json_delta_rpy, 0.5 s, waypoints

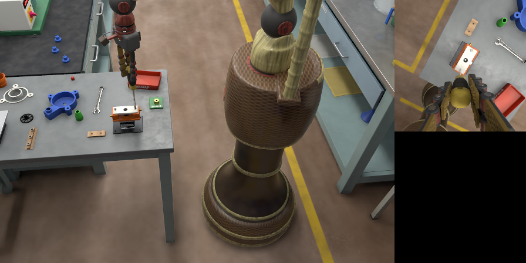R 550 184 1123, 3 1 -100, 69 -72 1, 31. Base. Camera 232 1213 1974, 5 -67 -74, -100 -9 2

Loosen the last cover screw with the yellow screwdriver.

{"arm": {"position": {"x": -4.2, "y": 1.6, "z": -6.0}, "rotation": {"roll": -1.1, "pitch": 0.5, "yaw": 66.3}, "grip": 0.00}, "base": {"forward": 0.0, "left": -0.1, "turn_left": 0.0}}
